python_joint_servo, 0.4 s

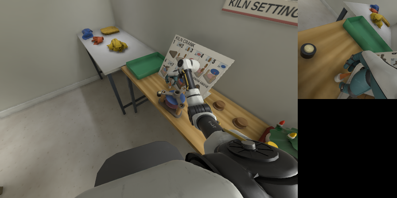R joints 38 24 72 44 -83 -40, 588 -356 53, 0 0 -100, 82 57 0, 37, tips 15 22 124, 24 74 125, 6 73 125, -10 40 66, -21 39 59. Torso joints 441. Base. Camera 65 -25 615, 59 -16 -79, -27 -96 0
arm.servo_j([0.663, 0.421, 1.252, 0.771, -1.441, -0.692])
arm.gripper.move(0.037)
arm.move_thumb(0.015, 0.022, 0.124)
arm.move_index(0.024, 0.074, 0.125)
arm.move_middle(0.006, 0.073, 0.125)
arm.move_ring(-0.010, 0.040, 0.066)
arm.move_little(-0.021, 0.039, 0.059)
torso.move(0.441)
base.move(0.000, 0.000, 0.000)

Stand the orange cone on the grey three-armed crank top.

arm.servo_j([0.648, 0.408, 1.199, 0.767, -1.385, -0.732])
arm.gripper.move(0.017)
arm.move_thumb(0.015, 0.035, 0.122)
arm.move_index(0.024, 0.063, 0.125)
arm.move_middle(0.006, 0.063, 0.124)
arm.move_ring(-0.010, 0.041, 0.064)
arm.move_little(-0.021, 0.039, 0.058)
